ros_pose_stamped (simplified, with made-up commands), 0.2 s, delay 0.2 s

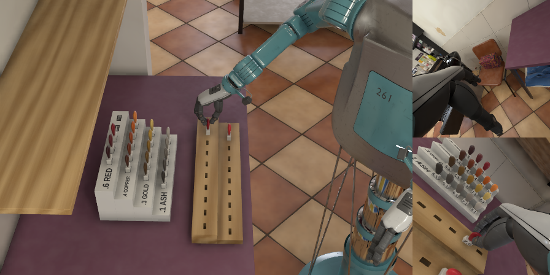R 233 -540 94, 5 -6 -100, 70 -71 7, 7, tips 15 35 125, 24 57 126, 6 57 126. L 373 169 270, 0 0 -100, -100 0 0, 96, tips 15 12 123, 21 -106 124, 4 -106 125. Base. Camera 1169 433 1247, -51 -54 -67, -72 69 0
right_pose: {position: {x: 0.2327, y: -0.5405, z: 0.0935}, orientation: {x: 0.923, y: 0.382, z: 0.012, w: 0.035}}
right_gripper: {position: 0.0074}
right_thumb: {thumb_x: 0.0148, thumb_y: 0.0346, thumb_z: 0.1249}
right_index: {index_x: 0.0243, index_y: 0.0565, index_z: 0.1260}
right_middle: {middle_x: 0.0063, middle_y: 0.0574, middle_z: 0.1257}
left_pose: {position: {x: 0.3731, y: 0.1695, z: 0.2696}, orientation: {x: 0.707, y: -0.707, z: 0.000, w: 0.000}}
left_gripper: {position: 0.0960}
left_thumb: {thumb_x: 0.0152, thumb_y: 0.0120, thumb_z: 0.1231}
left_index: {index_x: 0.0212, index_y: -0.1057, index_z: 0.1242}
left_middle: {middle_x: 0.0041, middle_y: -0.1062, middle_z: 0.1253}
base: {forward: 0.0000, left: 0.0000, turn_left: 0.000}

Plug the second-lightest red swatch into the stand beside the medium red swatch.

right_pose: {position: {x: 0.2425, y: -0.5459, z: 0.1294}, orientation: {x: 0.923, y: 0.382, z: 0.011, w: 0.034}}
right_gripper: {position: 0.0000}
right_thumb: {thumb_x: 0.0169, thumb_y: 0.0541, thumb_z: 0.1176}
right_index: {index_x: 0.0216, index_y: 0.0477, index_z: 0.1215}
right_middle: {middle_x: 0.0053, middle_y: 0.0497, middle_z: 0.1212}
left_pose: {position: {x: 0.3732, y: 0.1694, z: 0.2695}, orientation: {x: 0.707, y: -0.707, z: 0.000, w: 0.000}}
base: {forward: -0.0001, left: 0.0000, turn_left: 0.000}
